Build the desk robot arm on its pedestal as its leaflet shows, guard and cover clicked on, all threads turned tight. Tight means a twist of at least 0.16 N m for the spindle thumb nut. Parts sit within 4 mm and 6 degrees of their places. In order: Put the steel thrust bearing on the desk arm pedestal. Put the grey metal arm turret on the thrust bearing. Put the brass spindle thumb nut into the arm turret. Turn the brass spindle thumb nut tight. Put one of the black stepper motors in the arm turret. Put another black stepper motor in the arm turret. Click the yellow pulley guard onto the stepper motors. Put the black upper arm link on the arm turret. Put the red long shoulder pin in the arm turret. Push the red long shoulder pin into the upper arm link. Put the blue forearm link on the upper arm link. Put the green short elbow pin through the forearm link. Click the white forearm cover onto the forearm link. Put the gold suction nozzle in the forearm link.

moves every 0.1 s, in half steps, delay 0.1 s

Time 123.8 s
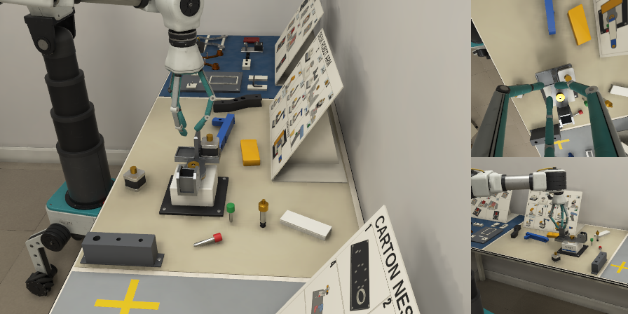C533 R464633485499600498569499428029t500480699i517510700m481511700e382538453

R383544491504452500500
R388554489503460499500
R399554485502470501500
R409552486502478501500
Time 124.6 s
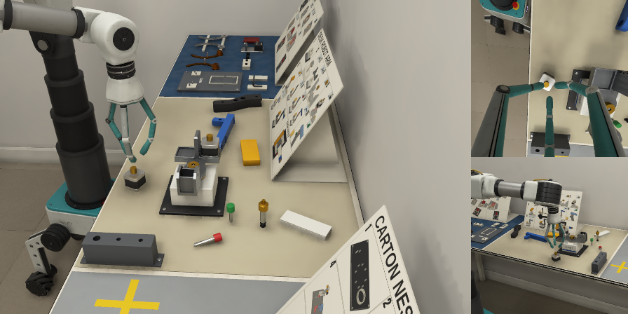C533 R434649481500600500588500452029t500480699i517510700m481511700e355542449

R493518501
hold
hold
hold
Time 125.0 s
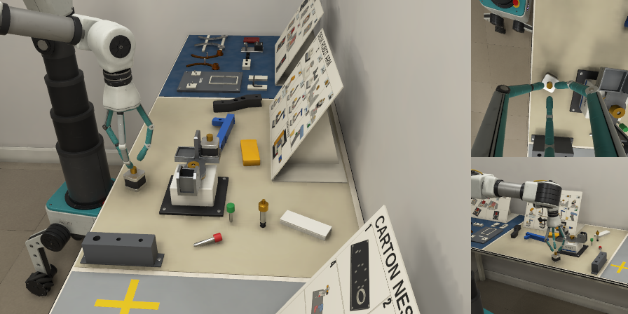C533 R434651480500600500588500452029t500480699i517510700m481511700e355543449

hold
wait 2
R499510502i501501500m501499500
R499522502500498500500
R498532504
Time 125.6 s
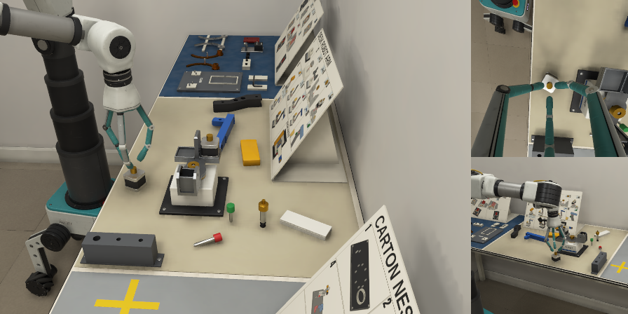C533 R434653480500600500588500452029t500480699i518510700m482511700e356543449

R498534504
R499526502
R499518502
hold
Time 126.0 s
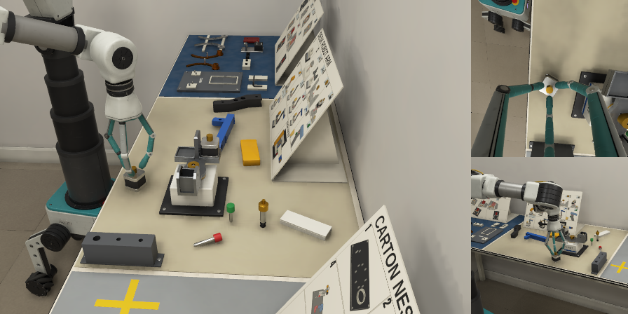C533 R434658481500600500588500453029t500480699i518511700m482510700e357544449

hold
hold
Rt500508501i491495500m509495500
hold
Rt500509500i491495500m509495500
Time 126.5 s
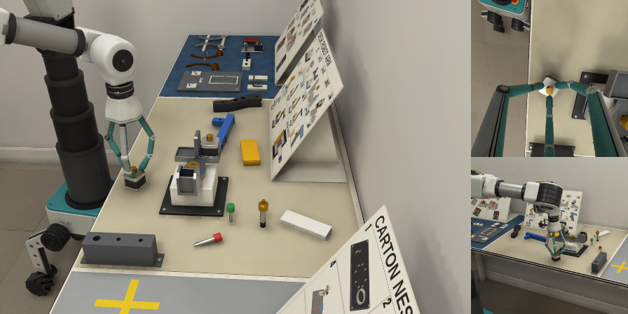C533 R434659480500600500588500453025t500482700i516510700m484509700e358545449

Rt500506499i495497499
Rt500509498i492495498m507496499
Rt500512497i489493496m510494497
Rt500514496i487491495m513492495
Rt500516495i486491494m515491494
Rt500517494i486490494
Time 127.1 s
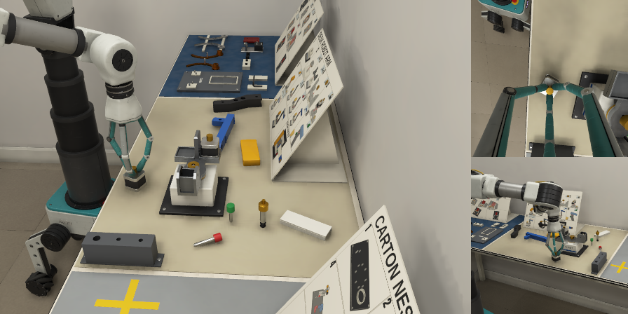C533 R434658481500600500588500453011t500489701i511507701m490506701e358545449

hold
hold
R501486503
R501474503
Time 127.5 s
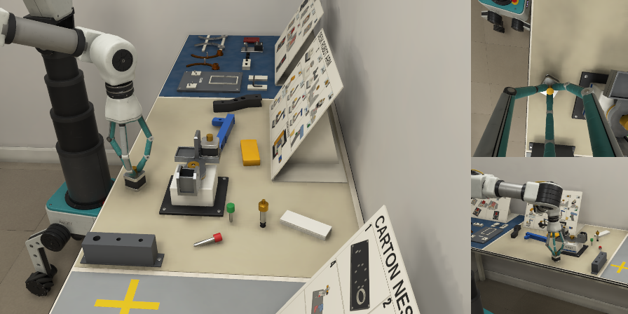C533 R434658480500600500588500453011t500490700i511507701m490507701e358545449

R498464504
R496462503
R496466505
R499472502
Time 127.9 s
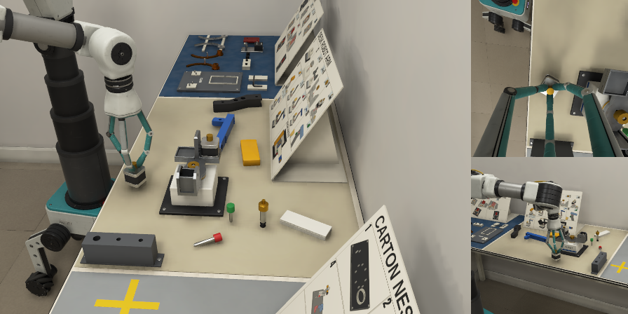C533 R434654481500600500588500453011t500490700i511507701m490507701e356544449

hold
R499488502
R498494504
hold
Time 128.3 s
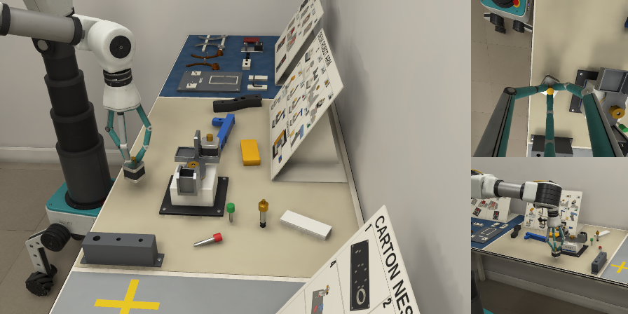C533 R434651480500600500588500453011t500490700i511507701m490507701e355543449

hold
R506484510e509490500
R519470516
R542452518502494496500
R562440514503486495500
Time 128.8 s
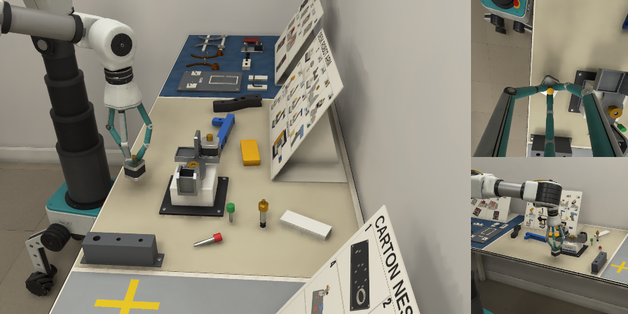C533 R436649482500600500588500453011t500490700i511507701m490507701e358542449

R580430509504474491500
R590420507504466486500
R588412511503458484500
R583410517504456482500
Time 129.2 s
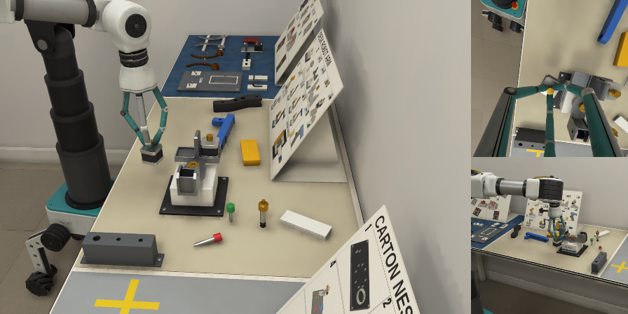C533 R450637483505600503594496467011t500490700i511507701m490507701e364539450

R571430523503460484500
R561460525502468487500
R543502516500480491500
R526530506500490496500
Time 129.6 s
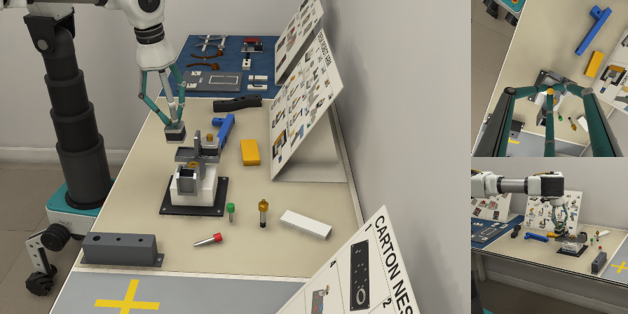C533 R462627487513599507599488488011t500490700i511507701m490507701e369537450

R512540499e514504502
R503532499e508502502
R499518502e500502500
hold
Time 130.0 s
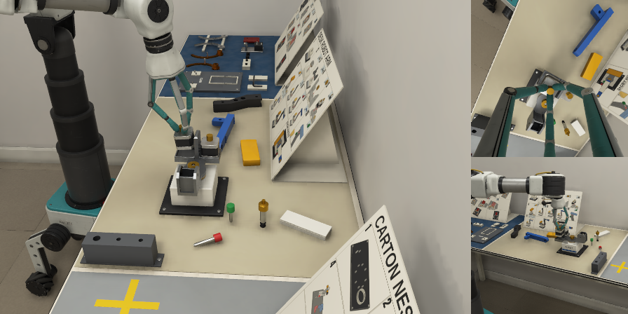C533 R465634486514599507599487491011t500490700i511507701m490507701e372538451

hold
hold
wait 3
R497498501501500498500
R498502499
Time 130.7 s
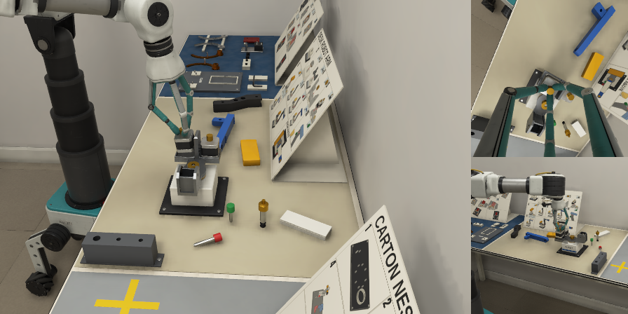C533 R465635486514599507599487491011t500490700i511507701m490507701e371539451

R498508499
R498512499501500498500
R494510499
R492504498500500500500
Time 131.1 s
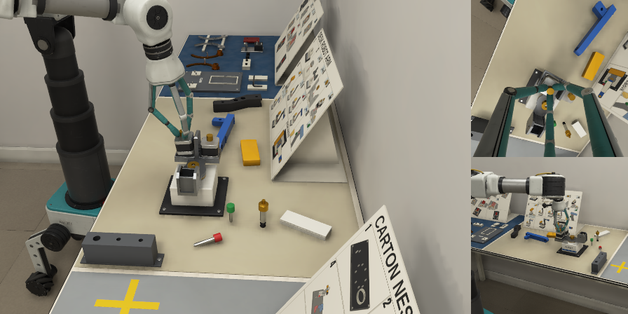C533 R465636486515599508599486491011t500490700i511507701m490507701e371539451

R495500502495500506500
R504498506490500513500
R512500512485500517500
R513502515485500517500
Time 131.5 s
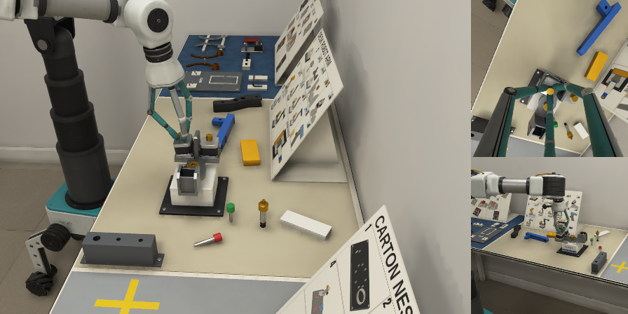C533 R465638486511599505599490491011t500490700i511507701m490507701e376539452

R509502513488500512500
R505502509
R500502504
hold
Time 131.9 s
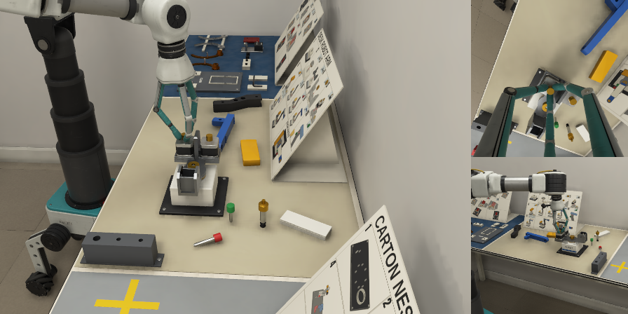C533 R466639487504600499600496492011t500490700i511507701m490507701e382539453

hold
hold
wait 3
Rt500493499i509505500m491505500
Rt500495498i508505499m492504499
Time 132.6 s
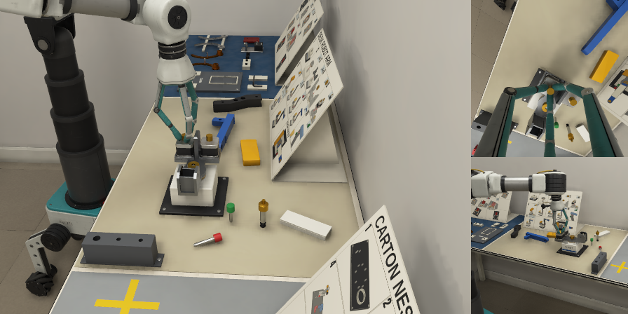C533 R466639487504600498600496492012t500490700i512508701m490508701e382539453

Rt500495498
Rt500493500i505503500m496502500
R499498502t500496501i501500500m499500500
Rt500498501i500499500m500499500
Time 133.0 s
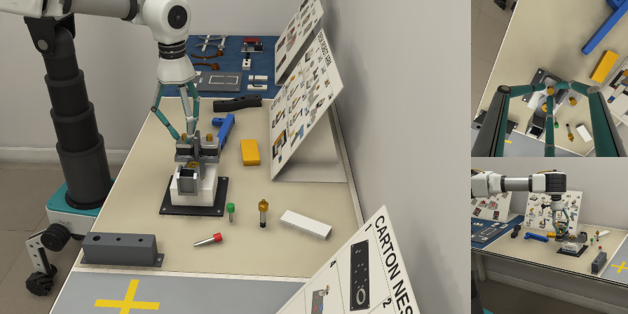C533 R466639487504600498600496492030t500481699i520512700m482511700e382539453

Rt500501501
R498498504
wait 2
R498480504t500496500m499500500
R500464504t500491500i504502500m494503500
R519450511500498500500t500486500i509505500m490506500
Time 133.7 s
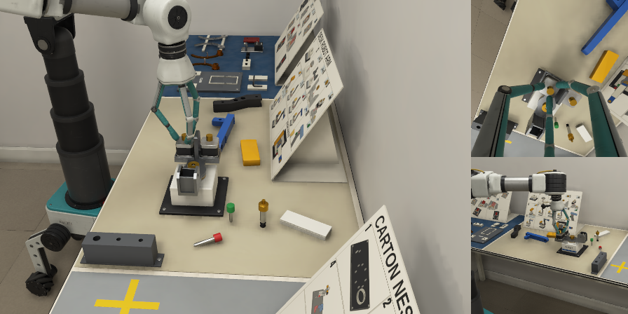C533 R466638487504600498600496492030t500480700i519511700m482510700e382539453

R543450522501496503500t500484500i513508500m486508500
R572466539501492503500t500484499i515508499m486509499e575482529
R593488555501492503500e602490542
R602512566499492502500t500495500
